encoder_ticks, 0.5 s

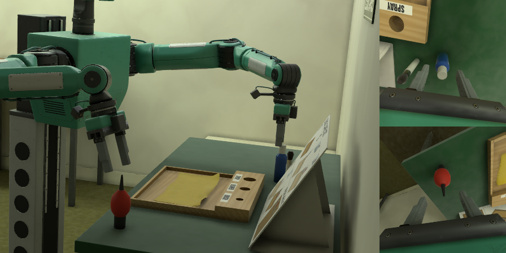R joints 95 88 -88 112 -95 79 -155, 521 -521 160, 34 0 -94, 1 100 0, 68. L joints 98 18 -100 63 101 -86 57, 736 106 135, 0 0 -100, -21 98 0, 56. Torso joints 602. Base. Camera 1283 -1786 580, -41 89 -21, 90 43 7
3126,3050,1052,3319,963,2942,284,68,3167,2250,905,2767,3193,1068,2694,56,602,0,0,2048

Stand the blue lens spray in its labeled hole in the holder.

3124,3051,1051,3320,962,2940,285,68,3107,2235,877,2729,3170,1130,2671,56,603,0,0,2048
